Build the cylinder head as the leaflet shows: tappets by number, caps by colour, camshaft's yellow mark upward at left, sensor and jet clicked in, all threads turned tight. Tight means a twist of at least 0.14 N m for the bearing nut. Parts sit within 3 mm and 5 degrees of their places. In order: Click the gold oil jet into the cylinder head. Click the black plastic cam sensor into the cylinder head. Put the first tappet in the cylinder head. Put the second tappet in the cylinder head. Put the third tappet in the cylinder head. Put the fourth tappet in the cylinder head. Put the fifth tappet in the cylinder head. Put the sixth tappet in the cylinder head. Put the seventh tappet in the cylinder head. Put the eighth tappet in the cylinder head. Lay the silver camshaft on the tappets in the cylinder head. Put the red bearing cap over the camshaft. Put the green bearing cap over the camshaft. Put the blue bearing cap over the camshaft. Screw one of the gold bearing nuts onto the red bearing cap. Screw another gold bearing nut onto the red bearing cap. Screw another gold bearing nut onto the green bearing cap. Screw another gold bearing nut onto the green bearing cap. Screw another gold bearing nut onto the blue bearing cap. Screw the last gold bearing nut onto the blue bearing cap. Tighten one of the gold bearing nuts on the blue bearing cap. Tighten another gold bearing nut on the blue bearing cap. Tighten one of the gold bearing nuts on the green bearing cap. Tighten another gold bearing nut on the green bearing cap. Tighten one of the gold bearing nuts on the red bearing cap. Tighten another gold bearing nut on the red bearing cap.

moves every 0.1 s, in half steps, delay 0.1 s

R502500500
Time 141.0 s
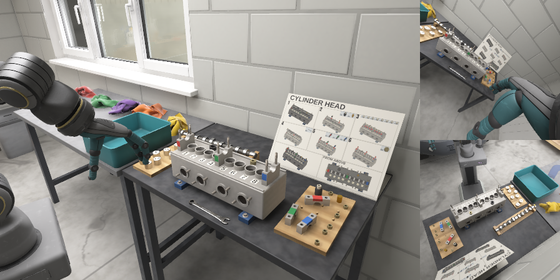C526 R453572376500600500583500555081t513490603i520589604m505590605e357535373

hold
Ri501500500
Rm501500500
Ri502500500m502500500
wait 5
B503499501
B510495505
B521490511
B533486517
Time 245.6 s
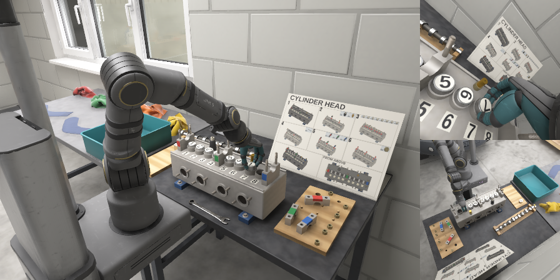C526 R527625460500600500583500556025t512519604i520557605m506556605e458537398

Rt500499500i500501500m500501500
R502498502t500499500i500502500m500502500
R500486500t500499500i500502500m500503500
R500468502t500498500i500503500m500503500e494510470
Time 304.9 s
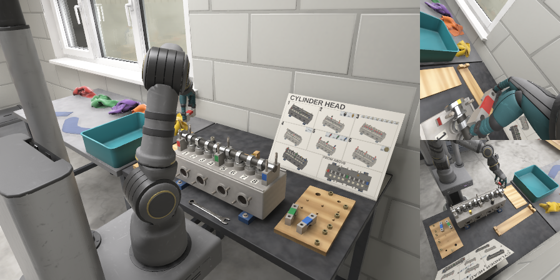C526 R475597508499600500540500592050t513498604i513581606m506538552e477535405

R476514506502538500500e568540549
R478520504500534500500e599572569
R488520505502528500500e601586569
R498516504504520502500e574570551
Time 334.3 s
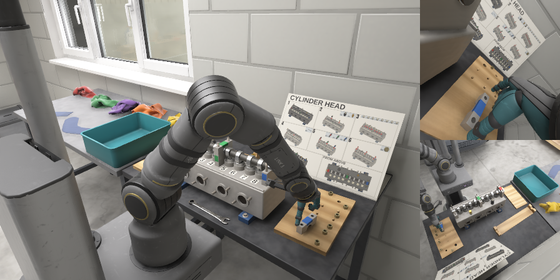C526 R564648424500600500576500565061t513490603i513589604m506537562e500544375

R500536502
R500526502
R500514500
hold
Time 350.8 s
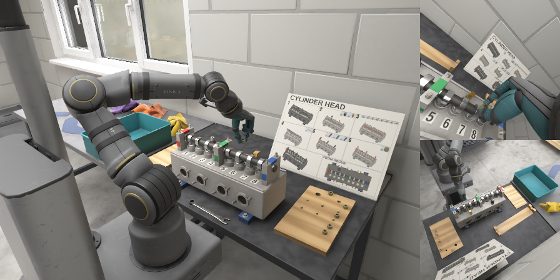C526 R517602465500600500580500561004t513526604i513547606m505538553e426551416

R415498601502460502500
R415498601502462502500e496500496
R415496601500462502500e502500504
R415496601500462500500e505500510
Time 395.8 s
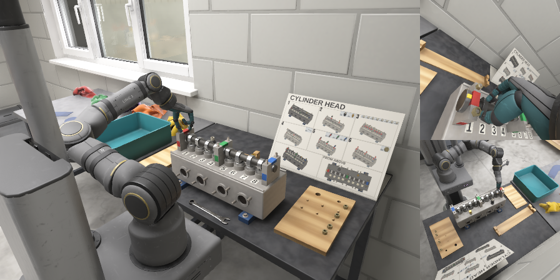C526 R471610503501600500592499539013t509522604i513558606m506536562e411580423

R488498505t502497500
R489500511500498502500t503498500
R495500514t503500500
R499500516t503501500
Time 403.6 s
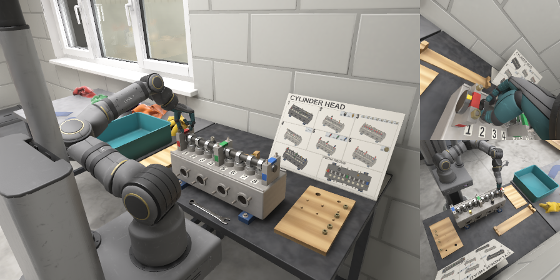C526 R472611504500600500591499542011t510524604i513558606m506536562e411579423

R496500496
R496500496t502498500
R494498498t503499500e496508498
R492498503t502501500
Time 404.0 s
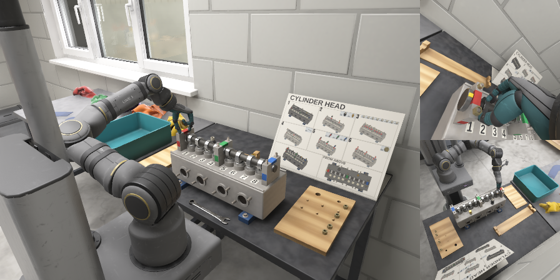C526 R471611503500600500590499543016t510519605i513558606m506536562e410579422

R490500507t502502500
R491500511
R491500515t504502500
R495500518
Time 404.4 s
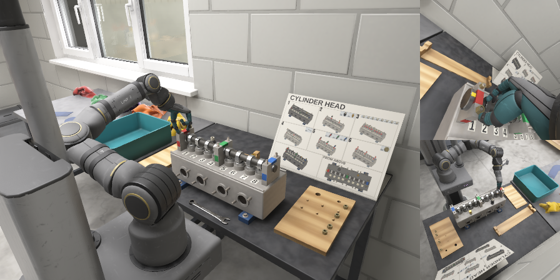C526 R469611504501600500591499543016t509519605i513558606m506536562e410580423

R503500518t505503500
R509500515
R515500511t503505499
R519498509t502506499
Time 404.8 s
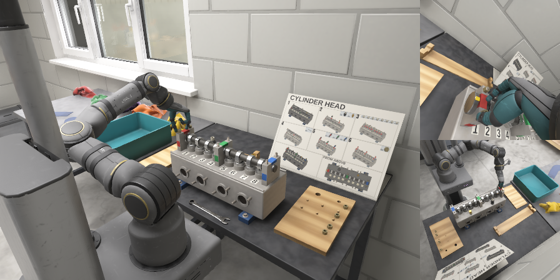C526 R468611507500600500590500543017t514518605i513558606m506536562e412580425

R522498502500498500500t500506499
R522498496t498504499
R517500489
R513500483t496500500
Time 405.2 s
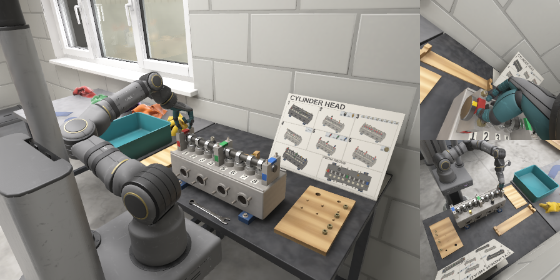C526 R471611508500600500590499543011t517524604i513558606m506536562e413579426

R505500482t496498501
R501500482t496496501
R499500486t496494501
Rt497493501
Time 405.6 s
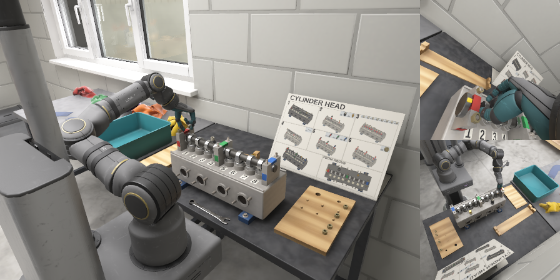C526 R473611505500600500590500543009t512526604i513558606m506536562e411579424

Rt499494501
Rt500494501
Rt501495501
R500500500t502496501
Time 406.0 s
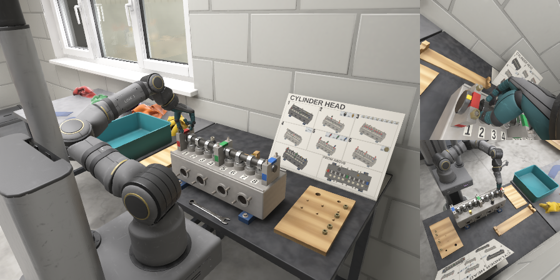C526 R472611504501600500590499543013t510521604i513558606m506536562e411579423

R496498498
R490496495t503499500
R488496495t504500500
R488498499t504501500
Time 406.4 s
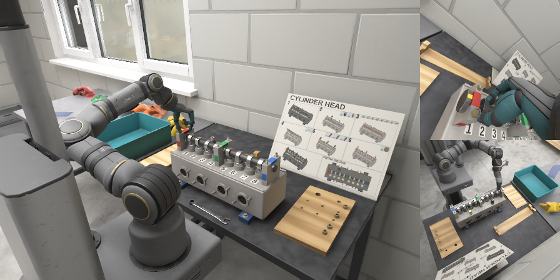C526 R471611504501600500590499543017t510518605i513558606m506536562e411579423

R490500507
R491500511t504502499
R495500514t503503499
R499500514t503504499
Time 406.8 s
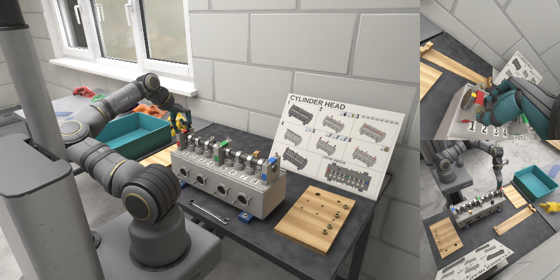C526 R468610505501600500590499543018t513517605i513558606m506536562e411579423

R503500516t502505499
R509500513t502506499
R515500509t500505499e507504512
R518498505t499505500e507504512
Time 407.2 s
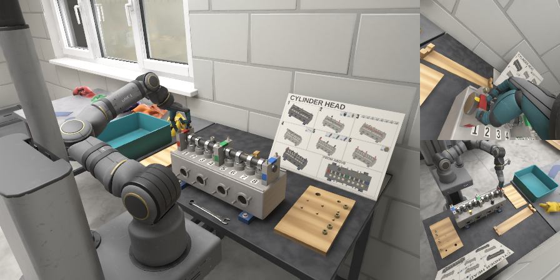C526 R468611507501600500590499543016t516519604i513558606m506536562e412579424

R520498501500498500500t497505500
R522500496t496505500
R517500489t495502500
R513500485t494499500
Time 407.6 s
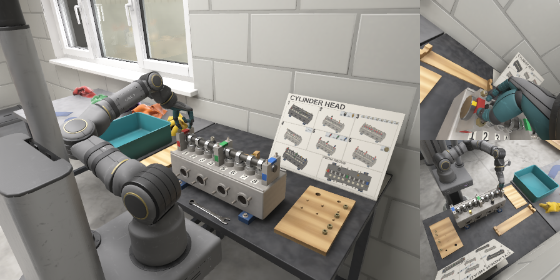C526 R472611508501600500590499544009t516525604i513558606m506536562e413579426

R505500484t495497500
R499500484t497496500
R493500484t498495501
R489500487t500494501
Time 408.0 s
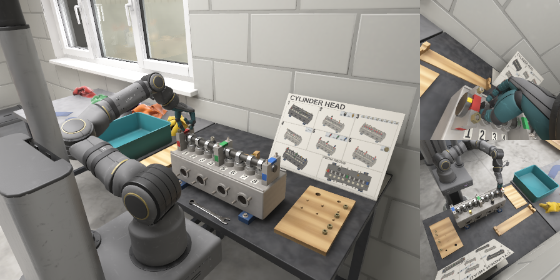C526 R472611505501600500590499544010t510525604i513558606m506536562e411579423

R487500493
R488500499t502495501
R488500507
R491500511t503498500
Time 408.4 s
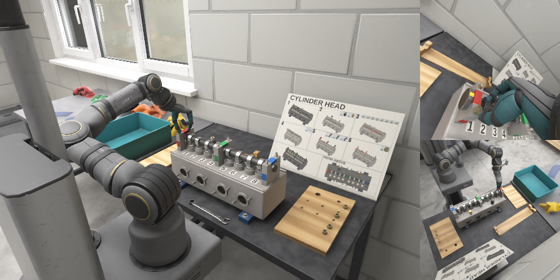C526 R470611504501600500590499544015t510520605i513558606m506536562e410579422

R495500512t503500500
R497500516t504502500
R503500514t503503500
R507500514t503505499
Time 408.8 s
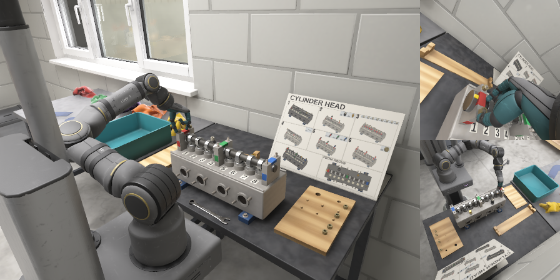C526 R468611506501600500590499544018t512516605i513558606m506536562e411580423

R515498509t502506499
R519498507500498502500t500506499
R520498501
R522500496t497506499
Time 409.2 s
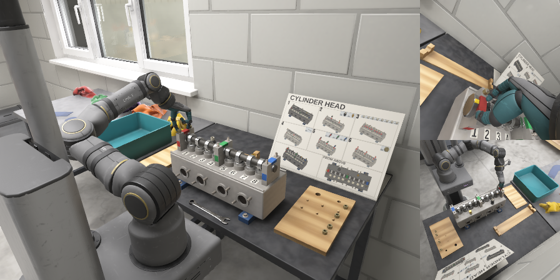C526 R470611508500600500589500545016t516518605i513558606m506536562e413579425

R519500491
R515500485t494504499
R507500481t492501500
R499500482t493498500e489508489
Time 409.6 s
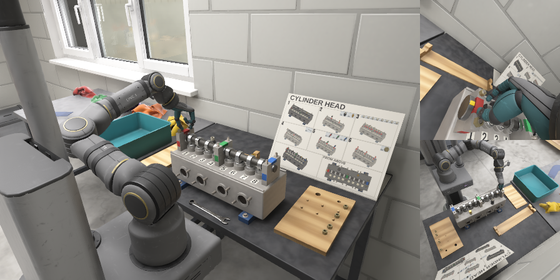C526 R473611507500600500589500545009t515526603i513558606m506536562e412578425

R495500486t495496501
R495500490t498495501
Rt500495501
R498500496t501496501
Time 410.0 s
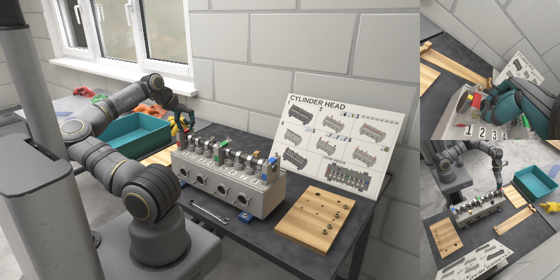C526 R472611504500600500589500545011t509524604i513558606m506536562e411579423

R498498496t502497501
R496498496t503497501
R494498498t503498500
R492500503t503499500
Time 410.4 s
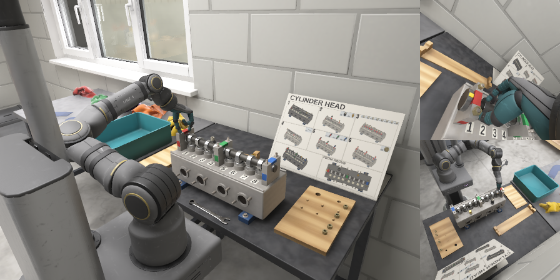C526 R471611504500600500589500545015t510520605i513558606m506536562e410579422

R490500507t503500500
R491500511t504501500
R495500512
R497500514t504503500
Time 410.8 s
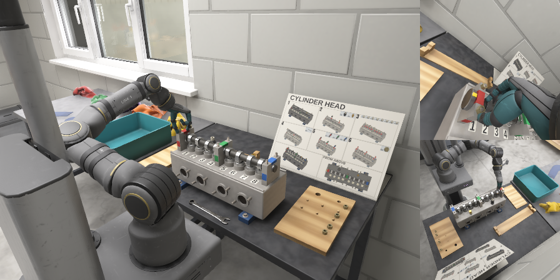C526 R469611504500600500589500545017t511518605i513558606m506536562e410580422

R503500516
R507500516500500500500t504505499
R515498511t502506499
R517498507t500505499
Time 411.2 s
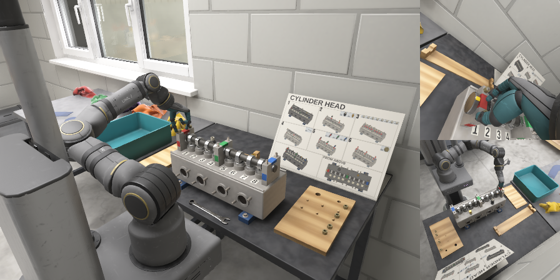C526 R468611507500600500589500545017t515518605i513558606m506536562e412580424

R520498501t499504499
R520500497500498500500t497504499
R517500489t496502500
R513500485t495500500
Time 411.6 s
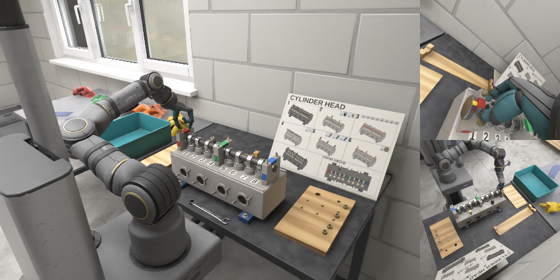C526 R471611508500600500589500545010t517524604i513558606m506536562e413579426

R507500481t494498501
R499500482t494496501
R493500484t496495501
R489500487t498493501
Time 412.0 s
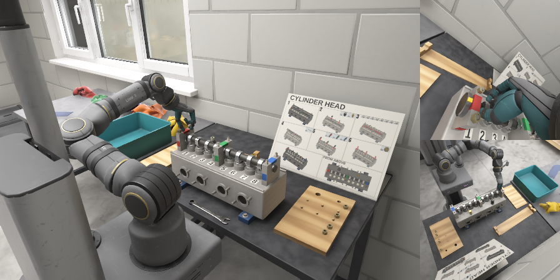C526 R472611505500600500589500546009t511526604i513558606m506536562e411578423

R487500493t500494501
R488498499t501495501
R488498505t502496501
R491498509t503498500
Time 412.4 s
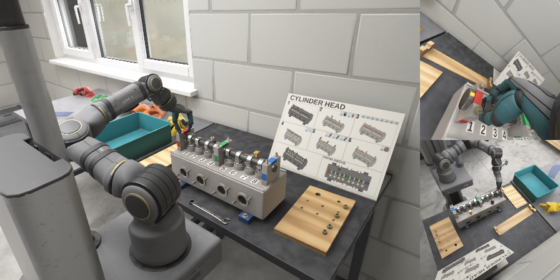C526 R470611504500600500589500546015t509520605i513558606m506536562e410579422

R493500513
R497500516t504501500
R503500516t504503500
R509500513t503504500
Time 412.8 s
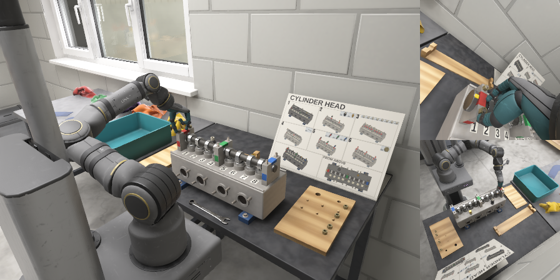C526 R468611506500600500589500546018t512517605i513558606m506536562e411579423

R513498509t502505499
R517500507t500506499
R520500501500498500500t498505499e505504508
R522500496t497505499
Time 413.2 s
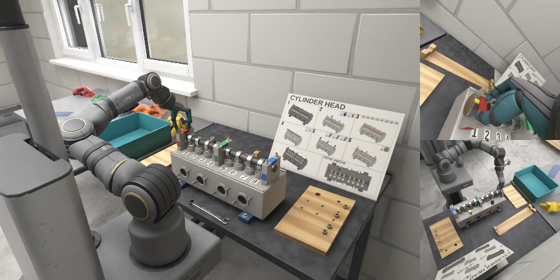C526 R469611508500600500589500546016t516518605i513558606m506536562e412579425

R519498491t496505499
R515498485t494504499
R509498479t492503499
R503498480t491500500
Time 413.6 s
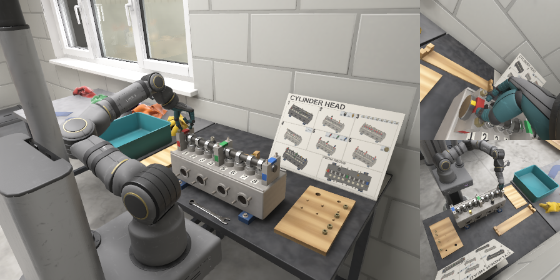C526 R472611507500600500589500546009t516525603i513558606m506536562e412579425

R499500486t494497501
Rt496496501
Rt501496501
Rt503497501
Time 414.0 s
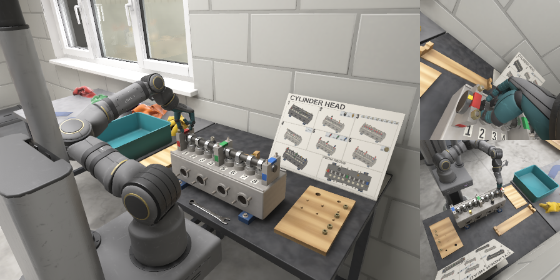C526 R472611505500600500588500547011t509524604i513558606m506536562e411579423

R502500500
R502498500t504498500
R500490500t504498500
R498482500
R486478499t504497501
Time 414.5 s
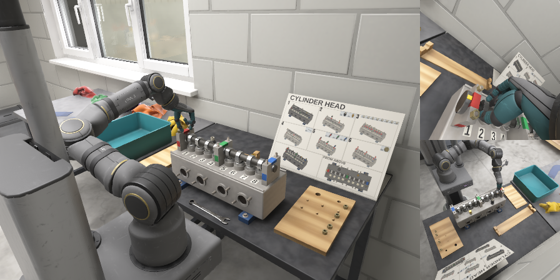C526 R472609505500600500588500547012t511522604i513558606m506536562e412578423

R474480496t504497501
R472486496
R480492495t500499500
R490496497t498501500
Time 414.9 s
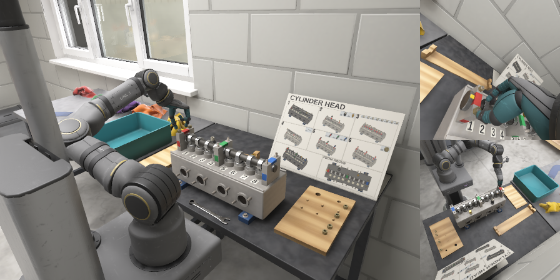C526 R468607504500600500588500547015t515520605i513558606m506536562e411578422

R494498498
hold
R500502500
hold
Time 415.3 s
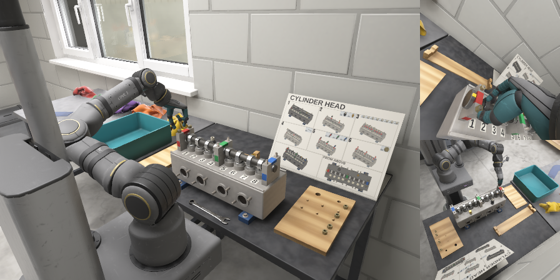C526 R466607504500600500588500547014t513521605i513558606m506536562e410578421

R502502500
R502502500
hold
R502502500
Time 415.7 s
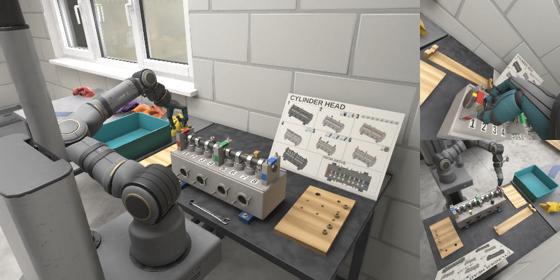C526 R466607504500600500588500547014t513521605i513558606m506536562e410578421

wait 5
R504500500
hold
hold
R504504500
R504510500
R504514500
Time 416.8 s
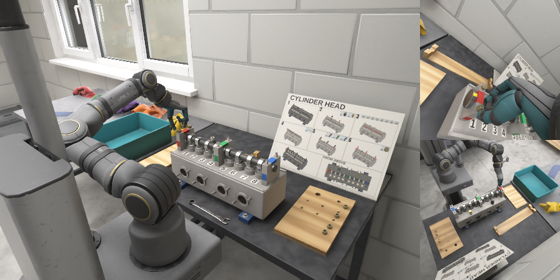C526 R466608504500600500588500547014t513521605i513558606m506536562e410578421

R502514500
R502510500
hold
hold
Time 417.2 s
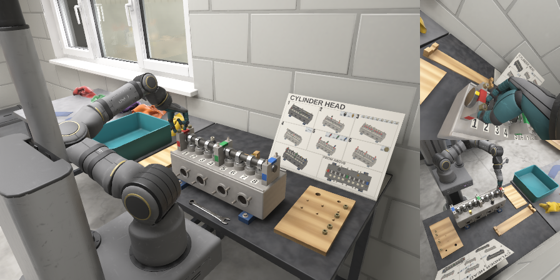C526 R466610504500600500588500547014t513521605i513558606m506536562e410579421

hold
R512500503
R519500509
R519500513
R509498515
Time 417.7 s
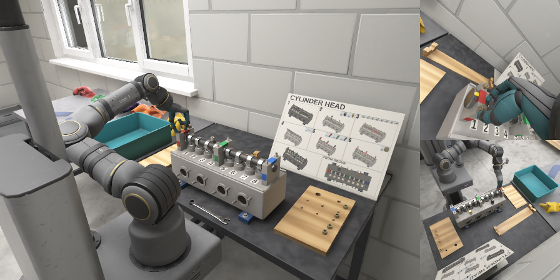C526 R468611505500600500588500547016t513519605i513558606m506536562e411579422

R507498516t500504499
R509500513t501506499
R515500511t502508499e505506510
R519500509t502510498e507506514
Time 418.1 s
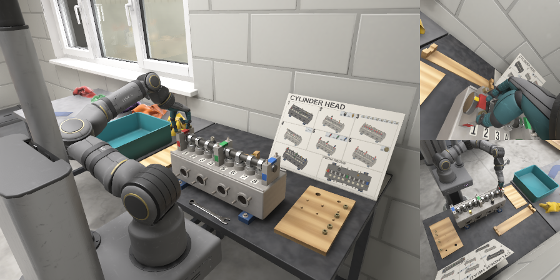C526 R469610507500600500588500547021t512514605i513558606m506536562e412579424

R522500504t501512498
R524498498t499513498
R521498490t497511498
R515498485500498500500t495506499
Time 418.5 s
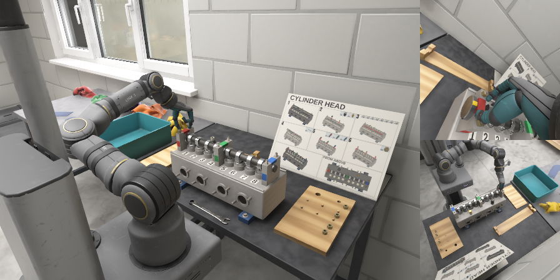C526 R471611508500600500589500547013t518522604i513558606m506536562e413579426

R505500488t497499500
R501500492t499495501
R502500494t500494501
R502498494
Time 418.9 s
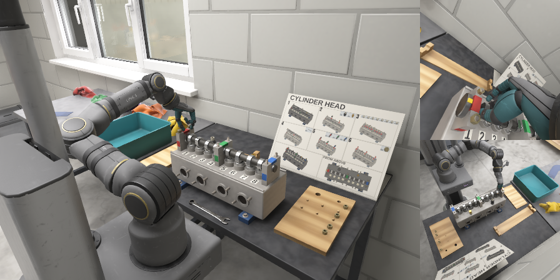C526 R473611506500600500588500547009t513526604i513558606m506536562e412578425

R500498494t499495501
R498498494t499494501
R493500492t498493502
R489500491t499492502
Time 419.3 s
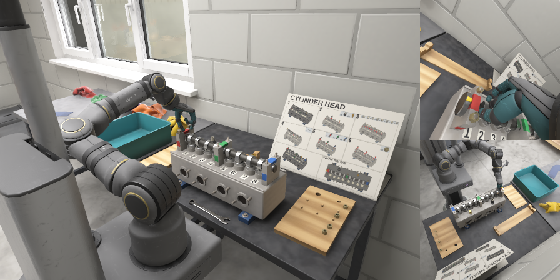C526 R473611505500600500588500547009t513525604i513558606m506536562e412578424

R485500493t499491502
R486500497t501491501
R488500505
R489500509t503495500
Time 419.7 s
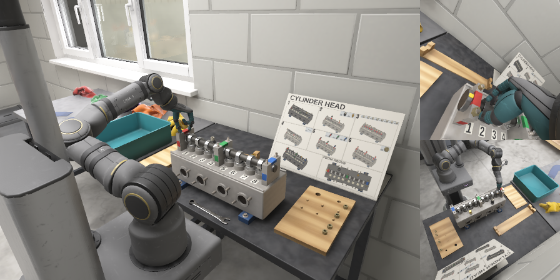C526 R470611504500600500588500547016t510519605i513558606m506536562e411579422

R493500513t504498500
R497500514t505501500
R503500514t503503500
R507500512t503505499
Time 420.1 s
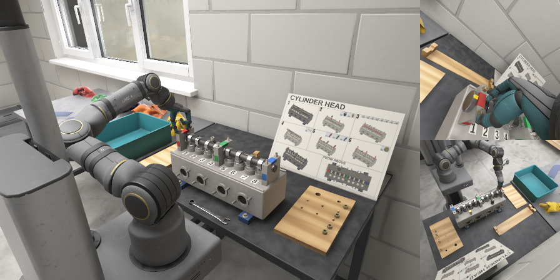C526 R469611506500600500588500547021t512514605i513558606m506536562e411579423

R513500509t502507499
R517498507t500507499
R520498503502498500500t498507499
R522500496t497508499
